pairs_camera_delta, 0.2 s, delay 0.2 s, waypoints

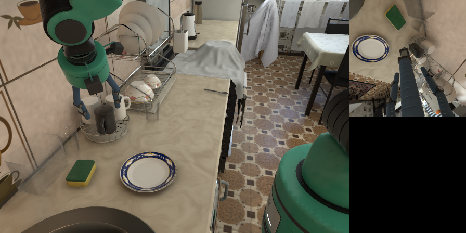R -214 -39 692, -8 47 88, -100 -9 -4, 85. Camera 607, 0 -85 -53

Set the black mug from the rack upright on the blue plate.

position x=-13 y=+34 z=+45 rotation rx=+16.4 ry=+5.3 rz=+19.3 grip=-20
